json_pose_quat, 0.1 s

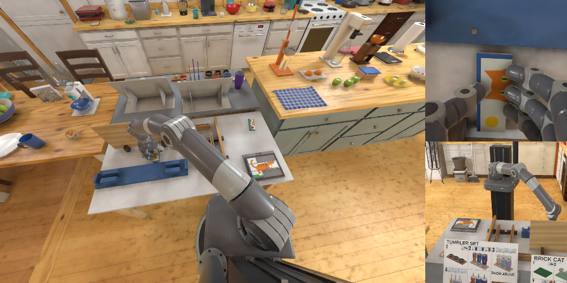R 484 581 32, 0 0 -100, -20 98 0, 23, tips 0 -25 176, 30 21 178, 0 21 178, -30 21 178. Base. Camera 11 159 900, 56 2 -83, 3 -100 0
{"arm": {"position": [0.484, 0.581, 0.032], "rotation": [0.001, 0.100, -0.995, -0.002], "gripper": 0.023, "thumb": [0.000, -0.025, 0.176], "index": [0.030, 0.021, 0.178], "middle": [0.000, 0.021, 0.178], "ring": [-0.030, 0.021, 0.178]}, "base": [0.000, 0.000, 0.000]}

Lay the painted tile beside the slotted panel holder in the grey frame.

{"arm": {"position": [0.481, 0.580, 0.039], "rotation": [0.003, 0.100, -0.995, -0.001], "gripper": 0.008, "thumb": [0.000, -0.013, 0.172], "index": [0.030, 0.015, 0.176], "middle": [0.000, 0.014, 0.176], "ring": [-0.030, 0.014, 0.176]}}
